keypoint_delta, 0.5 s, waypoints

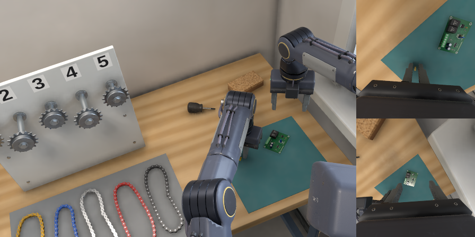R 204 869 759, 0 100 0, 98 0 -18, 72. L 61 986 691, 1 100 3, 92 0 -40, 14. Camera 1007, -10 75 65, 99 13 0

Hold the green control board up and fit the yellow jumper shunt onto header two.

R500501500 L500508502
